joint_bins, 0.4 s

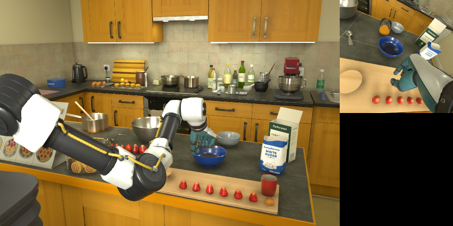R joints 26 43 86 36 -77 28, 538 -504 138, 7 20 -98, 89 -46 -3, 3, tips 15 34 124, 16 60 125, 6 43 74, -10 40 66, -21 39 60. Torso joints 446. Base. Camera -484 -614 557, 95 19 -25, 20 -98 -1

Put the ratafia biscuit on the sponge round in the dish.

131 149 90 116 147 155 8 128 128 128 128 128 128 128 128 128 128 128 128 128 128 128 128 128 128 128
